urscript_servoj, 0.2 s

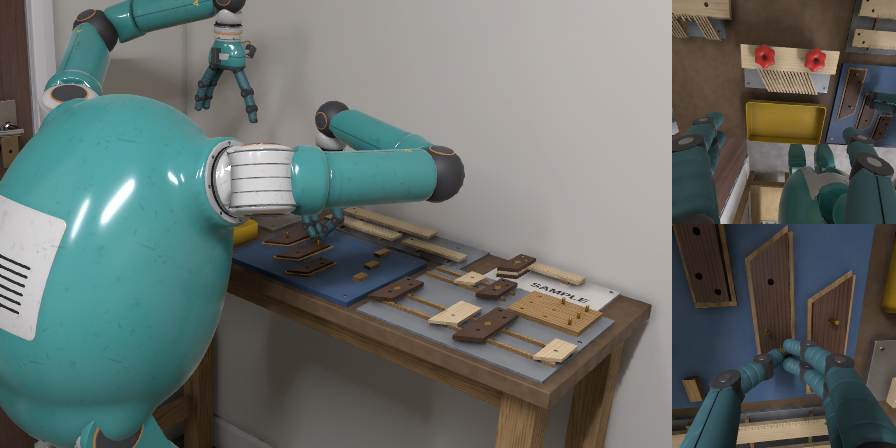R joints 98 49 -63 109 90 -93 -9, 446 -61 31, -3 6 -100, 1 100 6, 0, tips 0 -8 145, 12 7 147, -12 6 146. L joints 123 74 -65 106 -65 106 -25, 439 198 237, 0 0 -100, 0 -100 0, 126, tips 0 75 145, 12 -74 147, -12 -74 147. Torso joints 416. Base. Camera -848 -1065 640, 75 56 -34, 61 -79 5
servoj([1.7043, 0.8584, -1.1068, 1.8966, 1.5666, -1.6178, -0.1577]) # right
rq_move(255) # right
set_thumb([0.000, -0.008, 0.145]) # right
set_index([0.012, 0.007, 0.147]) # right
set_middle([-0.012, 0.006, 0.146]) # right
servoj([2.1408, 1.2917, -1.1422, 1.8552, -1.1334, 1.8523, -0.4358]) # left
rq_move(0) # left
set_thumb([0.000, 0.075, 0.145]) # left
set_index([0.012, -0.074, 0.147]) # left
set_middle([-0.012, -0.074, 0.147]) # left
set_torso([0.416])
set_base([0.000, 0.000, 0.0000])

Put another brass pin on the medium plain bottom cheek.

servoj([1.7025, 0.8580, -1.1077, 1.8967, 1.5646, -1.6165, -0.1580]) # right
set_thumb([0.000, -0.002, 0.142]) # right
set_index([0.012, 0.001, 0.145]) # right
set_middle([-0.012, 0.003, 0.145]) # right
